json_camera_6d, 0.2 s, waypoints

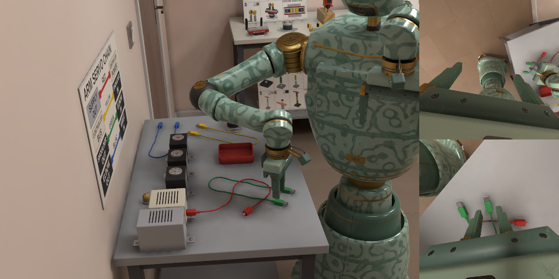R 198 147 1360, 8 88 47, -45 46 -77, 30. L 398 -34 1041, 6 88 47, -84 -21 51, 110. Base. Camera 829, -6 -88 -47
{"right": {"position": [0.198, 0.147, 1.360], "rotation": [0.889, 0.148, -0.434, -0.451, 0.455, -0.768], "gripper": 0.030}, "left": {"position": [0.398, -0.034, 1.041], "rotation": [-0.543, 0.423, -0.726, -0.838, -0.207, 0.505], "gripper": 0.110}, "base": [0.000, 0.000, 0.000]}

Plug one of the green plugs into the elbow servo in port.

{"right": {"position": [0.199, 0.155, 1.366], "rotation": [0.889, 0.148, -0.434, -0.451, 0.456, -0.768], "gripper": 0.030}, "left": {"position": [0.398, -0.034, 1.041], "rotation": [-0.542, 0.423, -0.726, -0.838, -0.208, 0.505], "gripper": 0.110}, "base": [0.000, 0.000, -0.001]}
